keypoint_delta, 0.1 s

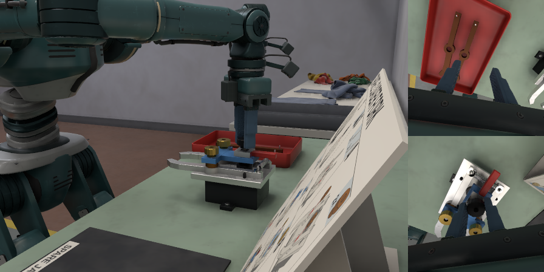R 76 176 686, -1 100 0, 33 1 -94, 29. L 124 141 945, 0 100 0, -28 0 -96, 51. Base. Camera 294, 0 24 97, 100 2 0

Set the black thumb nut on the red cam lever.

R499502499506500492499499510 L500500500 B500500500
